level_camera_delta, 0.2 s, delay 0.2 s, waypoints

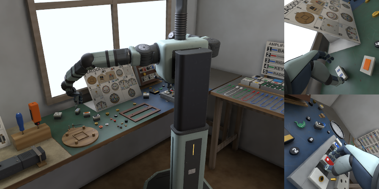R 207 749 1779, 2 100 3, 73 -4 68, 16, tips 12 25 104, 20 53 105, 3 53 104, -8 36 47. L -447 731 1524, 0 100 -1, -15 -1 -99, 58, tips 12 -4 105, 20 -74 105, 5 -74 105, -8 -34 55. Base. Camera 800, -1 40 92, 100 2 0

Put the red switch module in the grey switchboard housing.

R500500500499500500502t500499500i500501500m500500500r500500500 L503501503500500501501t500500500i500499500m500499500r500500500 B500500500
